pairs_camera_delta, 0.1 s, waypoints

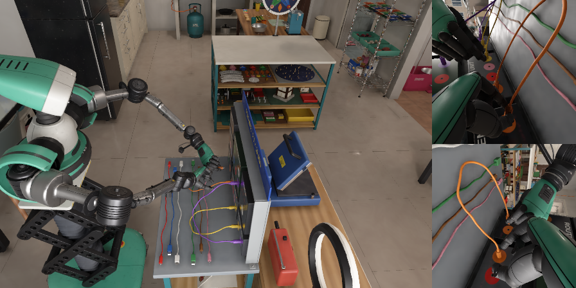R -21 183 1322, 75 48 45, -6 -63 77, 15, tips 15 26 124, 15 69 126, 7 44 74, -10 40 66, -21 39 60. L 12 114 1445, 75 49 44, -5 -62 78, 1, tips 16 -35 124, 16 -58 126, 7 -45 63, -10 -43 57, -22 -42 51. Base. Camera 1840, 2 -78 -62

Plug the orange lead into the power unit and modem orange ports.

R: position x=+5 y=+2 z=+3 rotation rx=-0.3 ry=+0.0 rz=+0.1 grip=-1 thumb thumb_x=+1 thumb_y=+0 thumb_z=+0 index index_x=+0 index_y=+0 index_z=+0 middle middle_x=+0 middle_y=+0 middle_z=+0 ring ring_x=+0 ring_y=+1 ring_z=-1 little little_x=+0 little_y=+0 little_z=+0 | L: position x=+7 y=+1 z=+2 rotation rx=+0.0 ry=+0.0 rz=-0.2 grip=-1 thumb thumb_x=+1 thumb_y=-9 thumb_z=-2 index index_x=+2 index_y=+9 index_z=-3 middle middle_x=+0 middle_y=+0 middle_z=+1 ring ring_x=+0 ring_y=-1 ring_z=-1 little little_x=+0 little_y=+0 little_z=+0 | base forward=+0 left=+0 turn_left=+0.0
